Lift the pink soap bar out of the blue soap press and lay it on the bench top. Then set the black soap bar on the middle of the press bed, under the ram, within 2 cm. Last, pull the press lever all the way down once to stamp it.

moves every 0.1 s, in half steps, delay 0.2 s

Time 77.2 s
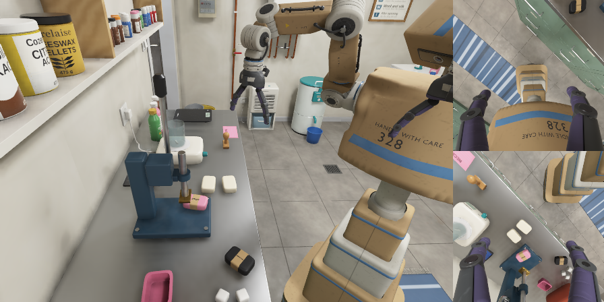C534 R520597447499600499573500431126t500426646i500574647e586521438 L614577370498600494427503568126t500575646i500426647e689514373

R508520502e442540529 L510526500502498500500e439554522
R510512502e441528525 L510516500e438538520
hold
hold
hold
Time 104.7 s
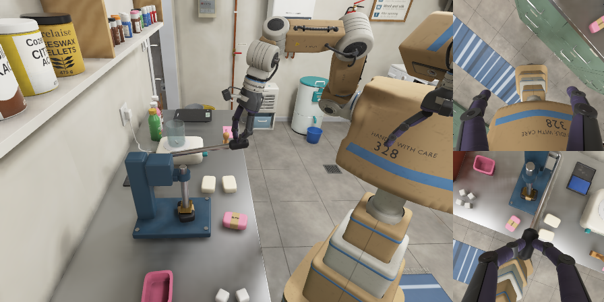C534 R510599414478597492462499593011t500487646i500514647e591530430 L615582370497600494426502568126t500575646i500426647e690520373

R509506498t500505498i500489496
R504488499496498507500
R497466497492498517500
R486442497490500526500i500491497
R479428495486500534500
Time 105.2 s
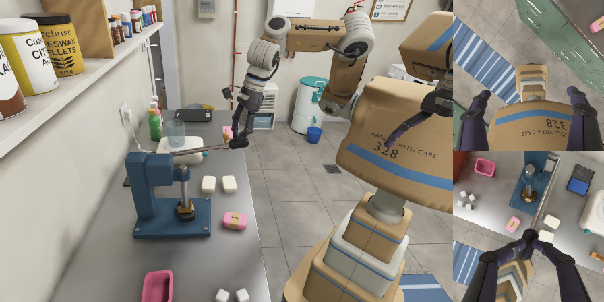C534 R509596414473596489462500593004t500490644i500511646e593530430 L614582370498600494426503568126t500575646i500426647e689520373

R468426494485498536500
R462430495487498536500t500496502i500505502e460498519
R455434498485500536500i500507503
R451440499485500536500i500508503
R443442497485500538500
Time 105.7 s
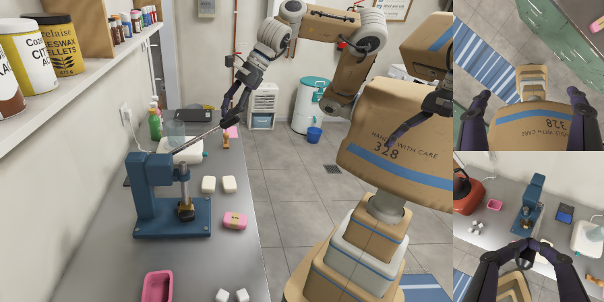C534 R498577413446581478462500593005t500488645i500510646e600528432 L615582370498600494426502568126t500575646i500426647e689520373

R437448495487500538500
R431456496487500536500
R425462494485498538500t500493500i500506499
R419468495484498539500t500492500i500507499
R421478495487500538500i500506499
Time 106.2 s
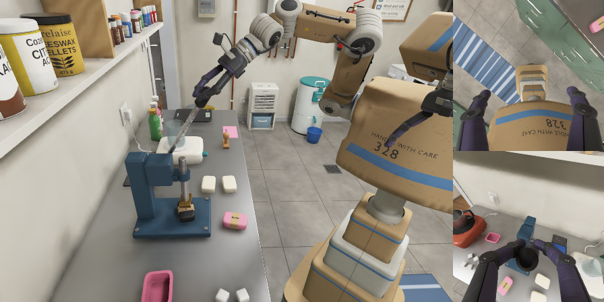C534 R478564411424557469462500592015t500486646i500517648e595529431 L615582370498600494426502568126t500575646i500426647e689520373

R419486493487500538500t500498500i500504499e387540508
R421494494485500536500i500501499
R437500497489500530500t500501500
R453502497492500525500t500492500i500507499
R480500497494500515500t500492500i500506500
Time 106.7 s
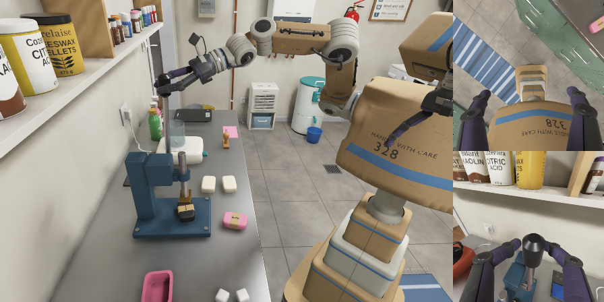C534 R455561409411528464462500592027t500480646i500524646e581535429 L614582370497600494426502568126t500575646i500426647e690520373

Ri500504500
R509498498499500504500i500500501
R511500498t500493500i500506500
R529504507500498500500t500486500i500512500
R551504518500496500500t500488500
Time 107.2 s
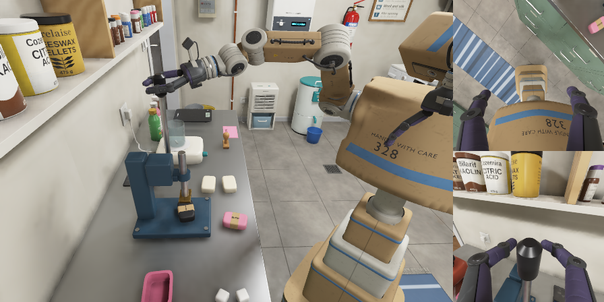C534 R452561409409521463462500593043t500470646i500530647e579537428 L614581370497600494426502568126t500575646i500426647e690520373

R575504528500494500500e488494516
R591506534502494500500e498486518
R594506535502494500500e499486520
R593506533500494498500
R578504527500494498500
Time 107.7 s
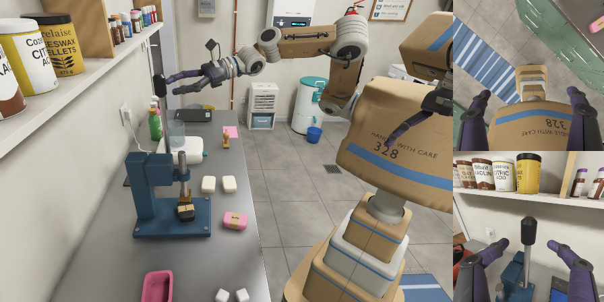C534 R470562418411520460459499591065t500458646i500540646e592530429 L615582370497600494426502568126t500575646i500426647e690520373

R559502520
R534502512500496498500
hold
R506500499
hold
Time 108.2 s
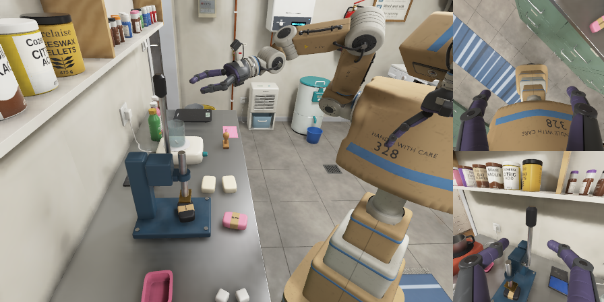C534 R482563422412521457456500590065t500458646i500540646e599527432 L615582370498600494426503568126t500575646i500426647e689520373

hold
hold
R508498500
R508498500
hold
hold
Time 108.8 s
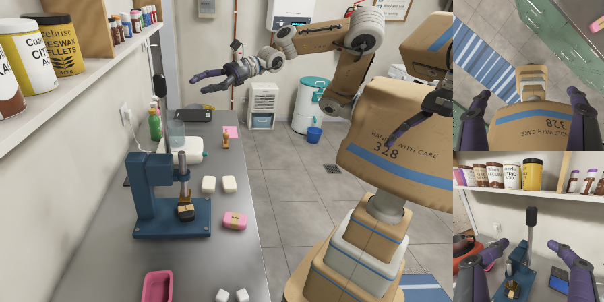C534 R482563422412521457456500590065t500458646i500540646e599527432 L615582370498600494426502568126t500575646i500426647e689520373

hold
hold
hold
hold
hold
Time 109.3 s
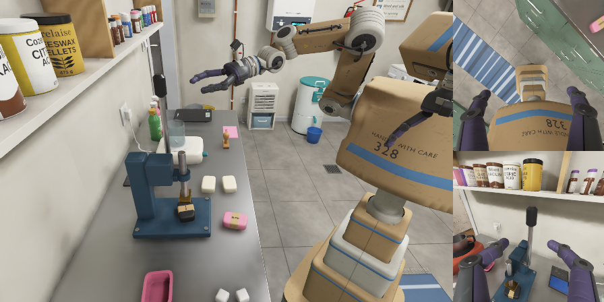C534 R482563422412521457456500590065t500458646i500540646e599527432 L615582370498600494426502568126t500575646i500426647e689520373

hold
hold
hold
hold
hold
hold
hold
hold
hold
hold
hold
hold
hold
hold
hold
hold
hold
hold
hold
L508504500
done
